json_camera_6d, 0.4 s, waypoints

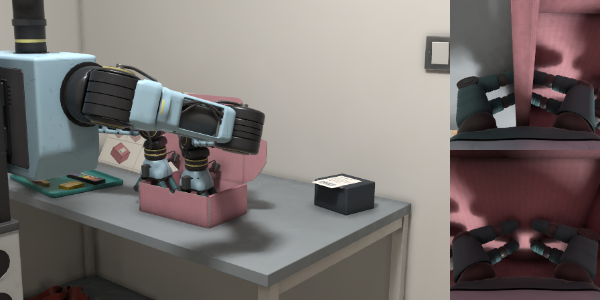R -71 173 1588, 1 96 29, 81 17 -56, 17, tips 19 -17 109, 19 17 110, -19 16 108, -19 -17 109. L -183 148 1673, 1 96 28, 80 16 -58, 6, tips 19 12 107, 19 -10 108, -19 -11 107, -19 10 106. Base. Camera 485, 0 -98 -20
{"right": {"position": [-0.071, 0.173, 1.588], "rotation": [0.587, -0.239, 0.774, 0.810, 0.167, -0.562], "gripper": 0.017, "thumb": [0.019, -0.017, 0.109], "index": [0.019, 0.017, 0.110], "middle": [-0.019, 0.016, 0.108], "ring": [-0.019, -0.017, 0.109]}, "left": {"position": [-0.183, 0.148, 1.673], "rotation": [0.601, -0.231, 0.765, 0.799, 0.158, -0.580], "gripper": 0.006, "thumb": [0.019, 0.012, 0.107], "index": [0.019, -0.010, 0.108], "middle": [-0.019, -0.011, 0.107], "ring": [-0.019, 0.010, 0.106]}, "base": [0.000, 0.000, 0.000]}

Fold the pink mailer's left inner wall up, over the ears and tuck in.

{"right": {"position": [-0.071, 0.182, 1.590], "rotation": [0.588, -0.249, 0.770, 0.809, 0.173, -0.562], "gripper": 0.017, "thumb": [0.019, -0.017, 0.109], "index": [0.019, 0.017, 0.109], "middle": [-0.019, 0.028, 0.119], "ring": [-0.019, -0.017, 0.110]}, "left": {"position": [-0.184, 0.163, 1.677], "rotation": [0.602, -0.227, 0.765, 0.798, 0.161, -0.580], "gripper": 0.005, "thumb": [0.019, 0.013, 0.108], "index": [0.019, -0.009, 0.106], "middle": [-0.019, -0.009, 0.107], "ring": [-0.019, 0.009, 0.106]}, "base": [0.000, 0.000, -0.001]}
